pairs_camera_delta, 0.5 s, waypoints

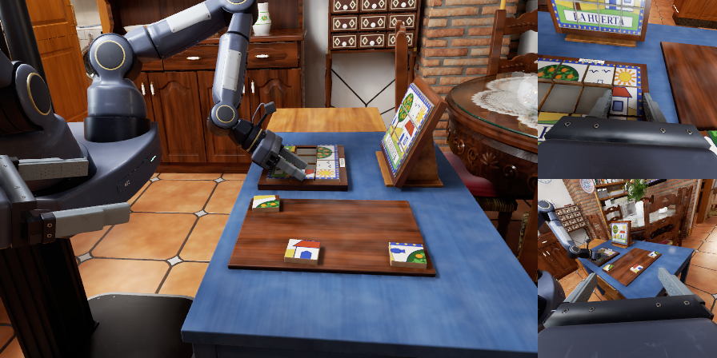R -195 11 465, 73 -9 68, 64 41 -64, 110. L 78 -23 1007, 84 53 13, -13 42 -90, 55. Base. Camera 435, -5 -91 -41

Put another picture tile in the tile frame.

R: position x=+0 y=+0 z=+0 rotation rx=+0.0 ry=+0.0 rz=+0.0 | L: position x=+1 y=+1 z=+1 grip=+15 | base forward=+0 left=+0 turn_left=+0.0
